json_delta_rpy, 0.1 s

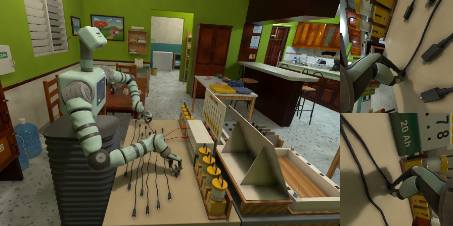R 517 -291 16, 10 -41 -91, 97 23 0, 2, tips 13 28 104, 14 49 105, 5 37 59. L 350 347 17, -11 41 -91, -97 -26 0, 2, tips 13 -29 104, 14 -50 105, 5 -37 59. Base. Camera 376 -1091 676, 10 92 -37, 99 -8 6

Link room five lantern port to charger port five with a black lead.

{"right": {"position": {"x": -1.5, "y": 0.1, "z": 3.3}, "grip": 0.00}, "left": {"position": {"x": 0.5, "y": -0.3, "z": 3.2}, "grip": 0.00}}
